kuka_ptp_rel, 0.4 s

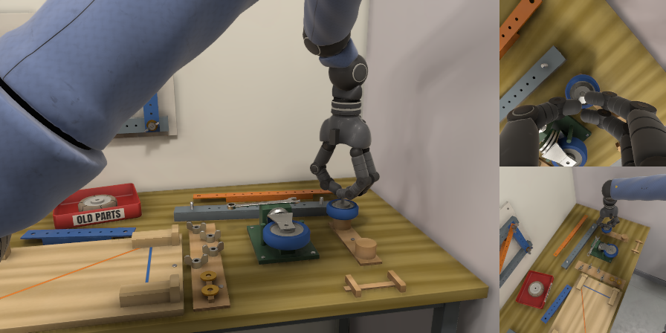R joints -2 132 -33 98 -49 37 -111, 476 -864 86, 0 0 -100, -86 -52 0, 0, tips 0 -13 158, 15 12 161, -15 7 159. Torso joints 466. Base. Camera -316 -415 434, 91 -28 -30, -30 -96 -2

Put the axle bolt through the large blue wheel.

PTP_REL {A1 0.11, A2 2.17, A3 0.23, A4 -0.52, A5 -0.79, A6 2.58, A7 -1.54}
GRIP(0.0)
